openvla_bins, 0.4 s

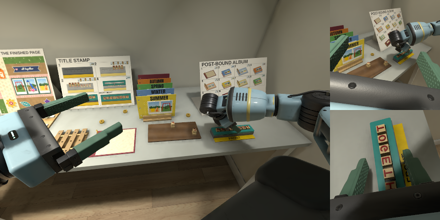R 335 72 645, 74 46 49, 11 64 -76, 56. L -131 5 256, 65 -43 63, 75 49 -44, 110. Base. Camera 1328, 0 -77 -64

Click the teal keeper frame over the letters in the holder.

129 103 107 128 128 128 129 128 128 128 128 128 128 255 128 128 128
